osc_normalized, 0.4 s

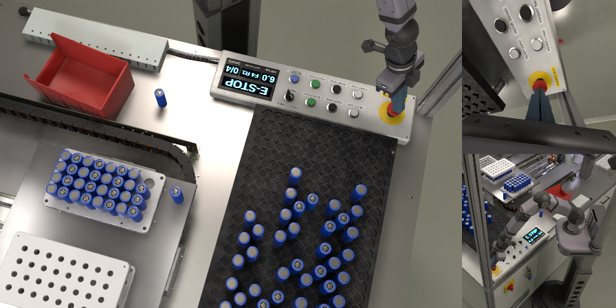R 564 149 933, 32 10 -94, -29 96 0, 1. Camera 833 -504 2141, -29 16 -94, 49 87 0

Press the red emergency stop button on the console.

[-0.009, -0.022, 0.078, 0.000, 0.001, -0.008, 0.92]
